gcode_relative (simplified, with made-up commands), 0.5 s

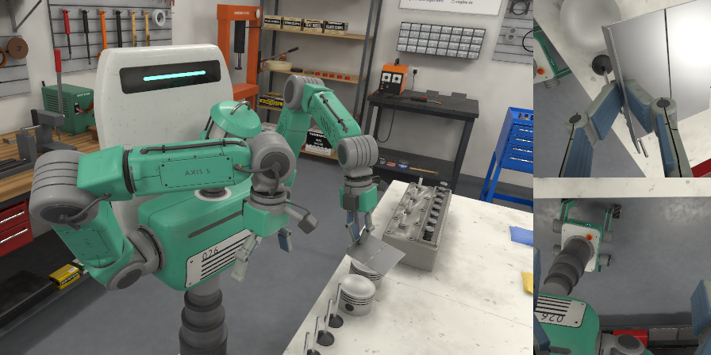R 397 -210 291, 0 1 -100, 0 -100 -1, 116. L 441 103 234, 21 1 -98, 98 1 21, 3. Base. Camera 793 -708 745, -58 71 -40, 76 65 7

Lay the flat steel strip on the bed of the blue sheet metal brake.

T1 G91 G1 X0.0 Y6.7 Z1.1 A-0.3 B0.0 C0.0 S116.0
T2 G91 G1 X0.0 Y6.3 Z-0.6 A-0.2 B0.0 C0.0 S0.0
M100 (base) -22.6 101.5 13.7
